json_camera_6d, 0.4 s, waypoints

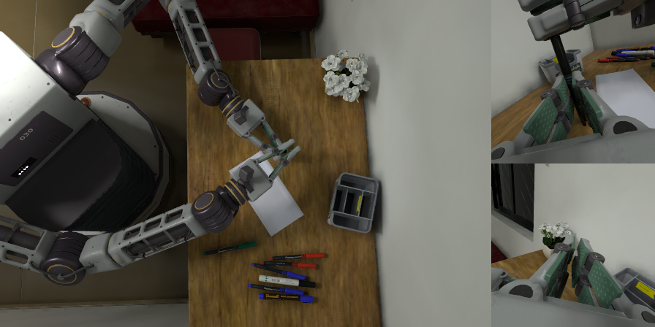R 103 -33 999, 77 -62 15, 63 78 -2, 8. L 82 -31 1099, 70 71 1, -71 70 -12, 10. Camera 1150, 1 -16 -99
{"right": {"position": [0.103, -0.033, 0.999], "rotation": [0.105, -0.104, -0.989, 0.630, 0.776, -0.015], "gripper": 0.008}, "left": {"position": [0.082, -0.031, 1.099], "rotation": [0.090, -0.081, -0.993, -0.706, 0.698, -0.121], "gripper": 0.010}}

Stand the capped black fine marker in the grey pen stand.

{"right": {"position": [0.102, -0.033, 1.001], "rotation": [0.104, -0.105, -0.989, 0.630, 0.776, -0.016], "gripper": 0.027}, "left": {"position": [0.082, -0.031, 1.100], "rotation": [0.089, -0.080, -0.993, -0.706, 0.698, -0.120], "gripper": 0.000}}
